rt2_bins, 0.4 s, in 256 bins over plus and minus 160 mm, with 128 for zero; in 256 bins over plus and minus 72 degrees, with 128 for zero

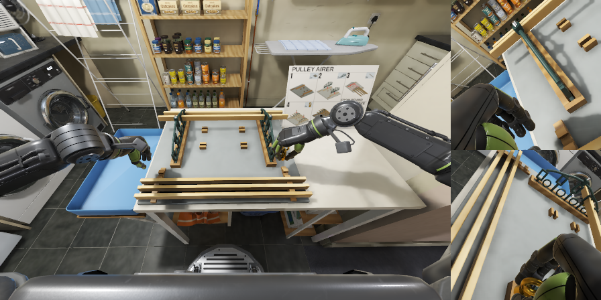R 429 -210 115, 0 0 -100, 21 98 0, 10, tips 15 33 124, 21 57 125, 3 59 126, -13 52 122, -27 54 109. L 399 275 128, -3 0 -100, -100 -2 3, 19, tips 15 -30 124, 21 -64 126, 4 -64 125, -13 -64 122, -28 -66 110. Base. Head 0 50. Camera 98 -1 547, 64 0 -76, 0 -100 0

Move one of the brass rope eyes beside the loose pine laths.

0 116 214 124 128 128 147 255 128 128 128 128 128 128 128 128 128 128 128 128 128 128 128 128 129 128 128 128 128 205 128 128 128 128 128 128 128 128 128 128 128 128 128 128 128 128 128 128 128 128
